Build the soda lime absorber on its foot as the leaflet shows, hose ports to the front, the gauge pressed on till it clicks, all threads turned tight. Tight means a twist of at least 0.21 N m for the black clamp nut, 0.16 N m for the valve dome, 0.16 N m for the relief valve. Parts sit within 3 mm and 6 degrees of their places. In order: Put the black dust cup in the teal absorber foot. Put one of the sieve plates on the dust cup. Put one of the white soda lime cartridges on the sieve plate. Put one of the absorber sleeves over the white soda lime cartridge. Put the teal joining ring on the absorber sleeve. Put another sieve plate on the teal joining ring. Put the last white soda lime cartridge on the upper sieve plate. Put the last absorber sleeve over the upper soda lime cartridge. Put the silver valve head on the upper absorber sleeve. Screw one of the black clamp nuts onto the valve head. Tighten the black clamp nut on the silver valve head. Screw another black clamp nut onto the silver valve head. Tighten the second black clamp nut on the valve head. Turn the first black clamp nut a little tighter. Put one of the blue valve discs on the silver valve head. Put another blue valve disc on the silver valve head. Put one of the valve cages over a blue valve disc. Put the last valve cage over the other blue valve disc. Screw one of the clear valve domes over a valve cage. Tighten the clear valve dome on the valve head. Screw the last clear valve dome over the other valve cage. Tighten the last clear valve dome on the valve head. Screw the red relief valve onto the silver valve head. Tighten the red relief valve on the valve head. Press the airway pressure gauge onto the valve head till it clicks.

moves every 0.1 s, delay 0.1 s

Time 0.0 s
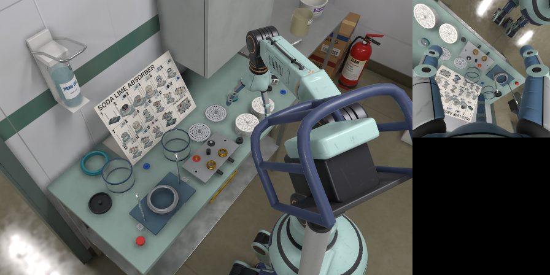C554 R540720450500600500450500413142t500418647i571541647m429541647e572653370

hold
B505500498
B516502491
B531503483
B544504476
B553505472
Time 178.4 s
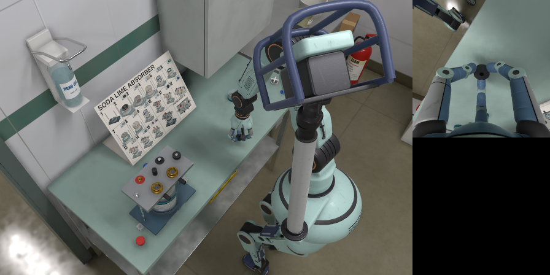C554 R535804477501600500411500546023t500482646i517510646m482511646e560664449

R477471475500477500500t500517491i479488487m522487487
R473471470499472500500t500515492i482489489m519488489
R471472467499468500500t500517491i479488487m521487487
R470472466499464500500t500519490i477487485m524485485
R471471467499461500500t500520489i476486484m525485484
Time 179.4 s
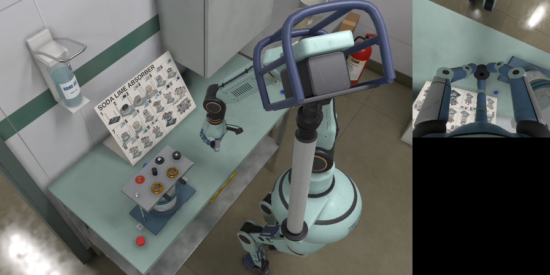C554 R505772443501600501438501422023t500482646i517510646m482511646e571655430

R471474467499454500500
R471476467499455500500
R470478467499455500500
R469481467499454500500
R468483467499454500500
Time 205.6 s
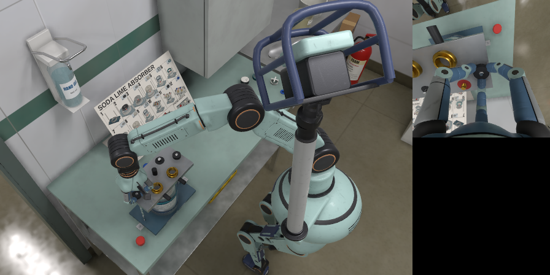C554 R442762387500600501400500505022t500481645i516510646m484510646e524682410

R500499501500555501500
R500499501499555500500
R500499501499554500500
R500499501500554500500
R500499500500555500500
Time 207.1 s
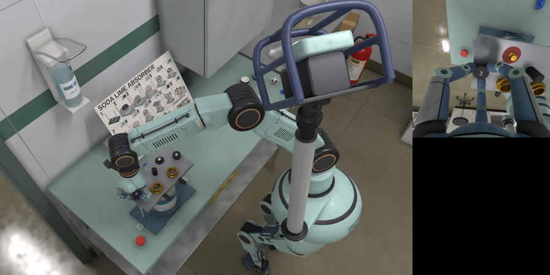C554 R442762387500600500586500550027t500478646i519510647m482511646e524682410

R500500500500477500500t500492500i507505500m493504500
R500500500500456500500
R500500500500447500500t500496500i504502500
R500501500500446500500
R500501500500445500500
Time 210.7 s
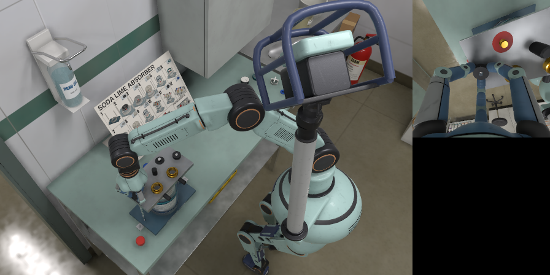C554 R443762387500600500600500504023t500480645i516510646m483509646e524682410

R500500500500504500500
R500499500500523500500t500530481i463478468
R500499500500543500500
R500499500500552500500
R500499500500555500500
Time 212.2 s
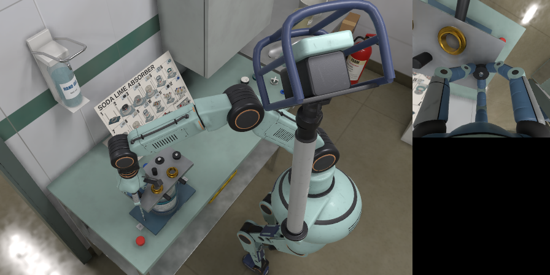C554 R442762387500600500416500446022t500481645i517509646m484510645e524682410

R500499501500555500500i462480468m535478469
R500499501500554501500
R500499501500554501500
R500499501500555500500
R500499501500554500500
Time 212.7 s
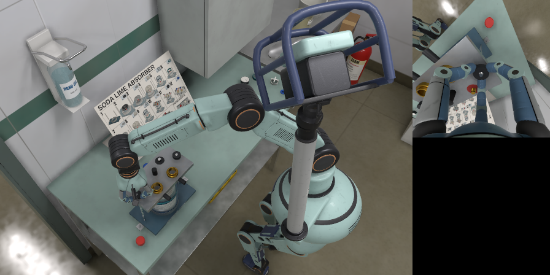C554 R442762388500600500411500545022t500481645i517509646m484510645e524682410

R500498501500555500500
R500498500500555500500
R500499500500555501500
R500498500500554501500i460483468m534476469
R500498500500553500500
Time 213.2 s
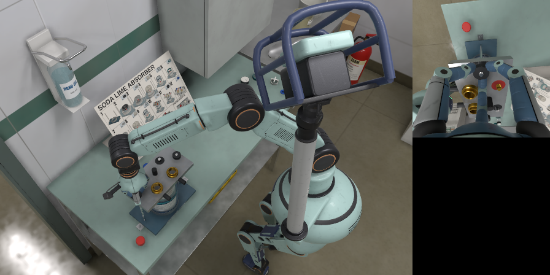C554 R443762388500600500493500600022t500481645i519506646m487512645e524682410

R500500500500495500500m531473469
Ri458486467
hold
hold
hold
R501500500500507500500
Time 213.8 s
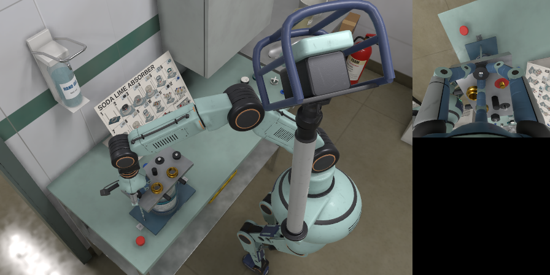C554 R442763388500600500488500599022t500481645i516509646m484510645e524682410

R501500500500513500500
R501500500500515500500
R501500500500515500500
R500500500500512500500
R500500500500498500500i458486468m531472469
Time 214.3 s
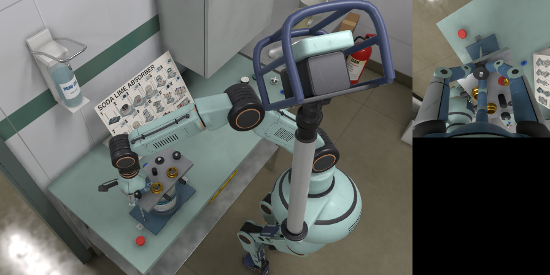C554 R443763387500600500510500599022t500481645i518506646m486512645e524682410

hold
hold
hold
hold
R500500500500507500500t501530481i458486467m531471469
R500500500500513500500
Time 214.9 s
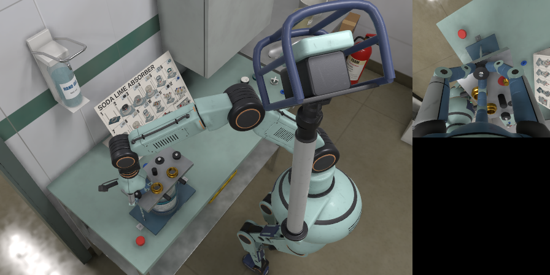C554 R442763388499600500507500600022t500481645i518507646m486511645e524682410

R500500500500515500500
R500500500500496500500
Rt501530481i458488467m530470469
hold
hold
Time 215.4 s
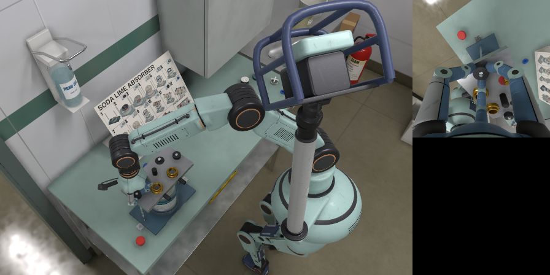C554 R442763388499600500510500599023t500480645i517509646m484511646e524682410

hold
Rt501519490i472490483m522481484
Rt500503499i495498498m504496498
Rt500498500i501501500m499500500
Rt500497500i502502500m497501500
Rt500493500i506505500m492503500
Rt500491500i507506500m491504500
Rt500495501i507505500
Rt500498501i503502501m496502501
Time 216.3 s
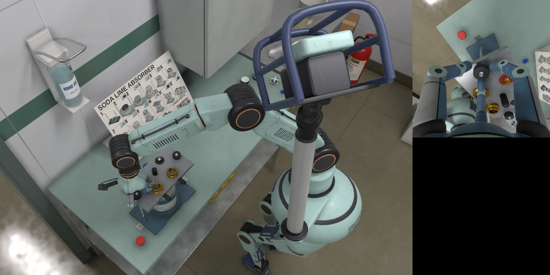C554 R443763387499600500511500599042t500470646i525515646m475515646e524682410

R500497500
R500488500
R500479500t500499500
R501474501
R502474503500497500500
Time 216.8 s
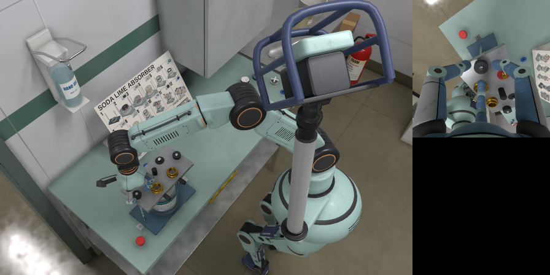C554 R443755388499600500511500599045t500470646i526515647m473516647e526680410

R505479507500489500500
R509485511500479500500
R513489517500468499500
R516493520501460499500
R517496521500456500500
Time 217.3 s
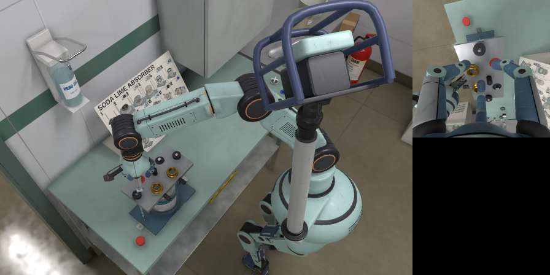C554 R448747395500600500465499594045t500469646i526515647m473516647e532674414

R516497520500454500500
R516498520500452499500
R515499519501453499500
R515500519501453500500
R516501519500453500500
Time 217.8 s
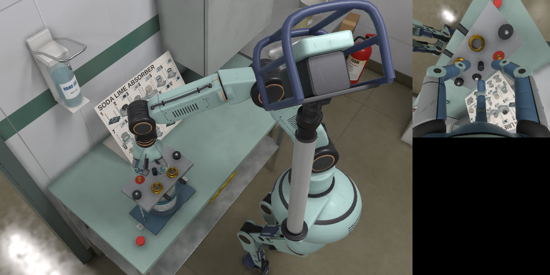C554 R457746406499600500405499532045t500469646i526515647m473516647e541667420

R517502520500453499500
R516503520500453499500
R516504520500452499500
R517505521501453500500
R518506523501454500500
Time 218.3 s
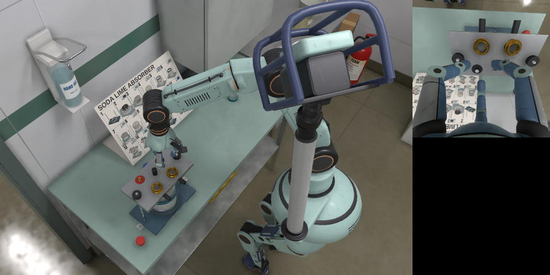C554 R466748416500600500416499445045t500469646i526515647m473516647e550663425

R519508523500459499500
R516510520500472499500
R512512514501484500500
R507513508501493500500
R503513503
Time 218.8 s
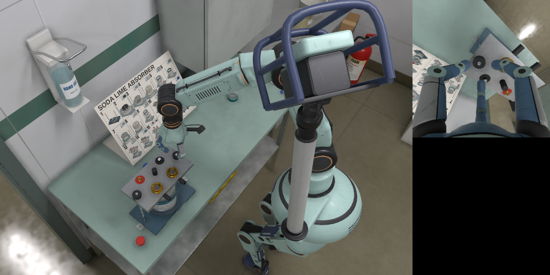C554 R474754426500600500450500414045t500469646i526515647m473516647e555660427

R501514501
R500514501
R500515500
R500512500t500505500i495497500m504497500
R500506500
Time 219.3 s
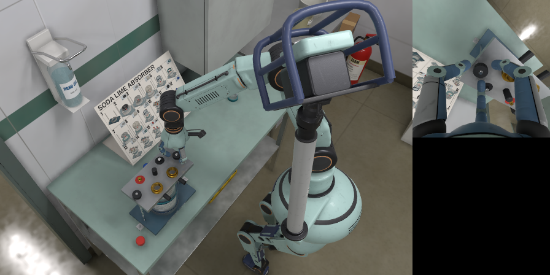C554 R474761426500600500450500414043t500471646i525514647m474515647e552662428

Rt500505500i495497500m505497500
Rt500505500i495497500m505498500
Rt500505500i495497500m505498500
Rt500505500i495497500m505497500
Rt500505500i495497499m500500499
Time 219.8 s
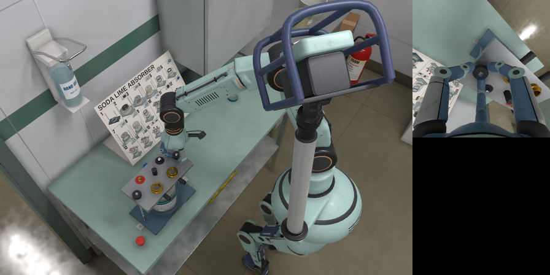C554 R474762426500600500450500414027t500479647i517510647m480512647e552662428

Rt500499500i497498499m500500499
Rt500510495i486492492m515491492
Rt500521489i474485482m529483483
Rt500524486i471483478m532482479
Rt500524487i471484479m530483480
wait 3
R500499500500522500500
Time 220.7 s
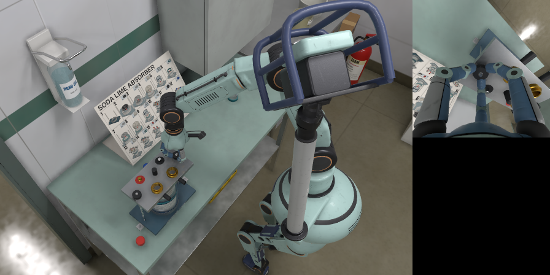C554 R474762426500600500450500414022t500481646i515509646m482511646e552662428

R500499499500543500500
R500499499500550500500t500524486i468484477m529479478
R499499499500551500500t500523487i468488479m527477480
R498499500500552500500t500522488i469493481m524473481
R498499501500552500500t500525485i466495477m524469476
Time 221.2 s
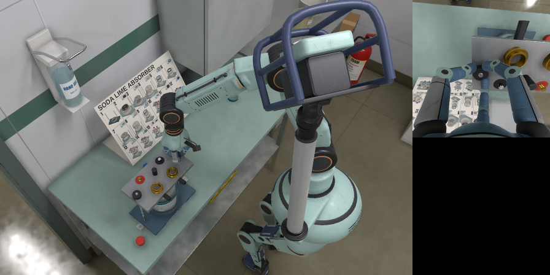C554 R474762425501600500403501476021t500482645i516500645m488518645e551662427

R499499502500551501500t500528483i464496475m526464472
R499498503500552501500t500530480i463499474m526460468
R499498504500551500500i464501475m525458467
R500498506500552500500t500527482i470496476m524468472
R499498508500552501500t500526484i472495478m510484489
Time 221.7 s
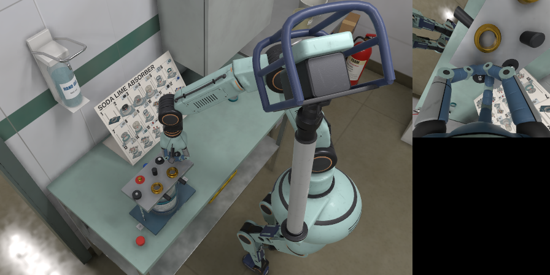C554 R474762424501600500426500567005t500488642i506492638m508505633e551662427

R498499508500551500500
R497500507501551500500t500493503i501514508m482500513
R497502507501552500500i500514508m483500513
R498503507500551500500i499514507m486500511
R501505505500552499500i496513506m490501509
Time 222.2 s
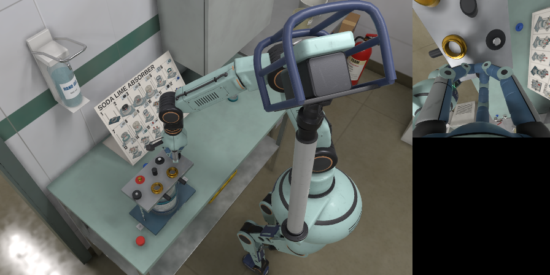C554 R473760425499600500514500599008t500481646i508490642m505501639e552662428

R503506504500551499500m492501507
R504507503500551499500t500516495i486507496m500497499
R504507502500542499500t500529486i472500481m513489486
R504507501501521498500t500537476i463494465m523484472
Rt500535476i463494467
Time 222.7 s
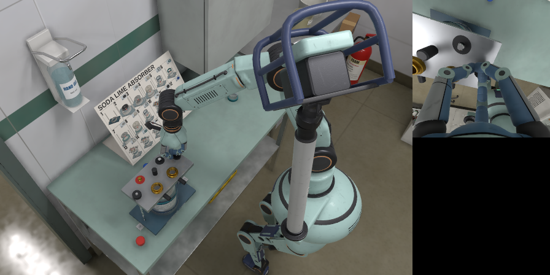C554 R473760426499600499584501554008t500484647i507488642m506500639e552662428

Rt500501500i498514505m488503508
R501500501500500500500t500509496i488509498m497497502
Rt500522488i474501485m511489489
R501502500t500533477i462492467m524481472
Rt500531479i463492469m523482473
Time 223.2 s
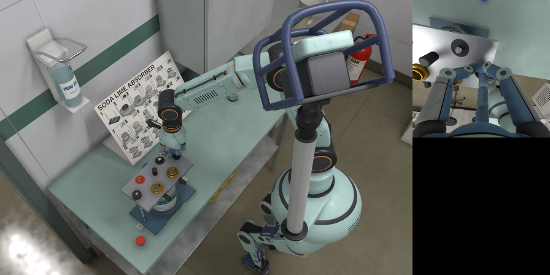C554 R472760427499600500585501552006t500485646i507490643m506502640e551662428

Rt500527483i467495475m519484479
Rt500522486i470497480m514486485
R500500500500500500500t500497501i497513504m489501507
Rt500500499i496513503m490500505
Ri495512501m492499503
Ri495509500m493498502
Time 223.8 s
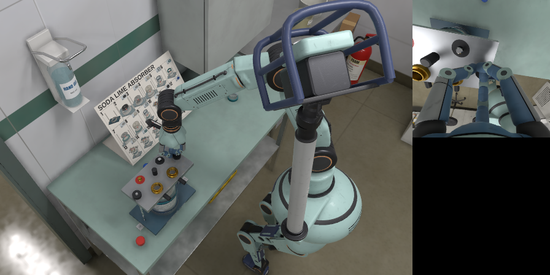C554 R472760426498600500585501552005t500484646i509494645m504504642e551662428

hold
Ri496508500
Ri500504500m493500502
Rt500495500i507508502m485505504
Rt500488501i517513503m474511505
Rt500485501i520515502m470514505
Ri513515501m469514507
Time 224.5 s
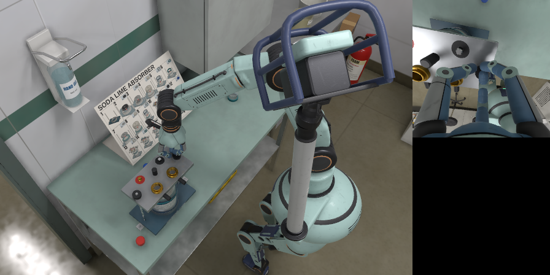C554 R472760427499600500585501552017t500477646i519503646m496506640e551662428

R502503499i505510500m471512507
Rt500499500m482507504
Ri499501500m493503502
Rm504498500
Rm506497500
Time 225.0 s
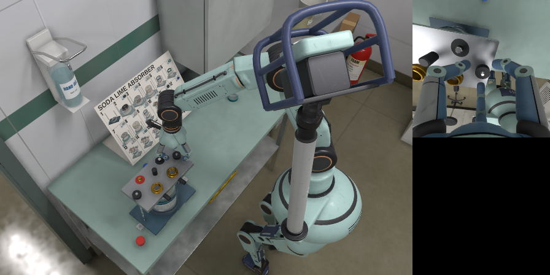C554 R472760426499600500585501552050t500469647i528515647m467518647e551662428

Rm505498499
Ri499500500
Rt500501500m502499500
hold
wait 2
R501497500
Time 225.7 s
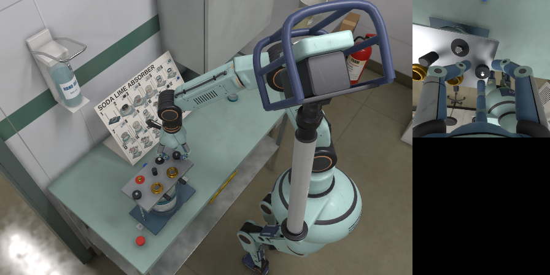C554 R472760426499600500585501552044t500470647i526515647m474515647e551662428

R501493500500499500500
hold
R501498500
R503500500500500499500
R505501500500500498500
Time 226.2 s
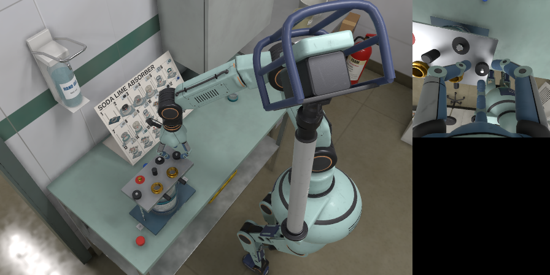C554 R473758426499600500585501553044t500470647i526515647m474515647e553661428

R504504500
R502508500
R500509500
R500508500
R500505500
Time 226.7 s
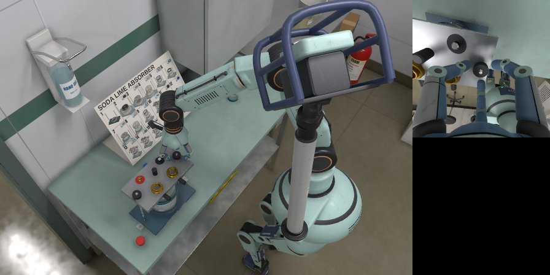C554 R474762426501600500585499553044t500470647i526515647m474515647e552662428

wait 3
Rt500501500i499500500m501499500
R500500500500501500500
hold
R500500500500496500500
R500500500500477500500
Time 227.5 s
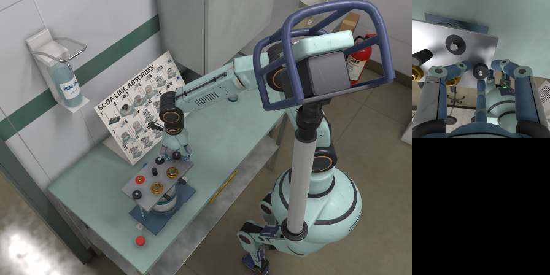C554 R474762426501600500585500553042t500471646i526515647m475514647e551662428

R500500500500457500500
R500500500500447500500
R499499500500447500500
R499499500499447500500
R500500500499446500500t500505500i496497500m505498500
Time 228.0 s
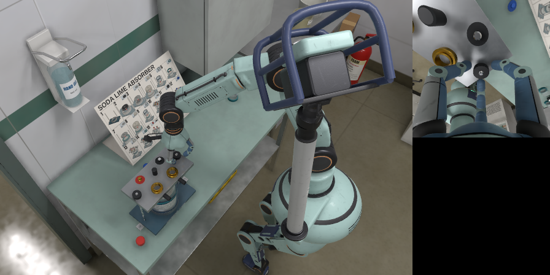C554 R474762426500600500517500599042t500471646i526515647m475514647e551662428

R500500500500446500500
R500499500500450500500t500505500i496497500m505497500
R499499500500469500500t500505500i495498500m505497500
R499500500t500505500i495498500m505497500
Rt500505500i495498500m505497500
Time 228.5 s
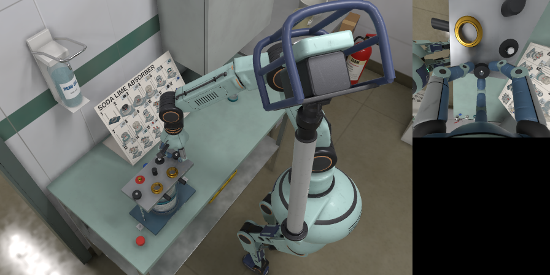C554 R474762426500600500442500581028t500478647i520511647m481511647e551662428

R500500500500500500500t500499500i498499500m501499500
Rt500513494i484491491m517490491
Rt500525485i470482478m531482477
Rt500529482i466480472m535480471
Rt500524487i472484480m529483479
R500499500500501500500t500523488
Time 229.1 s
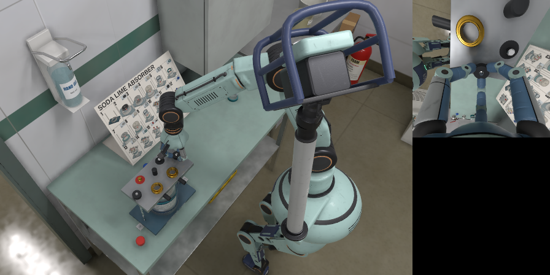C554 R474762426500600500442500581022t500481646i517510646m484510646e551662428

R500499500500507500500
R500500500500513500500
R500499500500515500500t500526485i468483477m531480476
R500499500500516500500t500529482i464482472m533477471
R499500499500517500500t500532479i460481467m535475467
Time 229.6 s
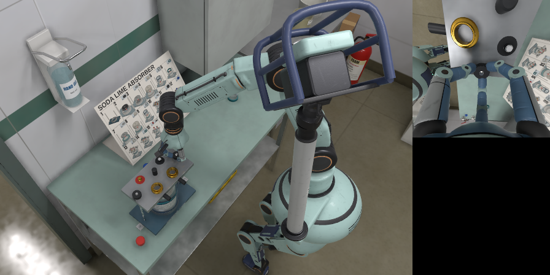C554 R474762426501600500457500590022t500481646i519508646m486511646e551662428

R499499499500516500500
R499499500500512500500t500531480i460482468
R499499500500508500500m534474468
R499499500500506501500
R499499500500506501500
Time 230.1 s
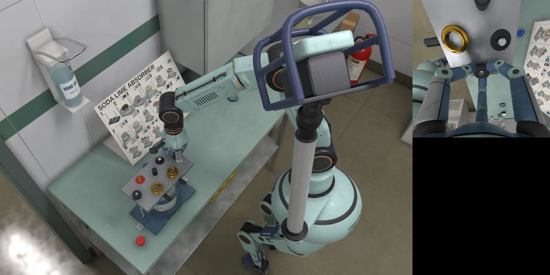C554 R474762426501600500479500598022t500481645i518508646m486511646e551662428

R499499500500506500500
R499499500500505500500i459483467m534473467
R499499500500505500500
R499499500500506500500
R499499500500506500500
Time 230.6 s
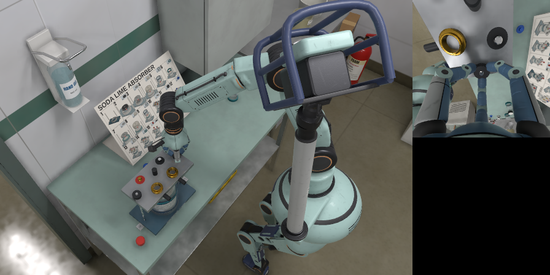C554 R474762426500600500488500599022t500481646i518509646m485511646e551662428

R499499500500506500500
R499499500500506500500
R500499500500506500500
R500499500500506500500
R499499500500506500500i459483468m534473467
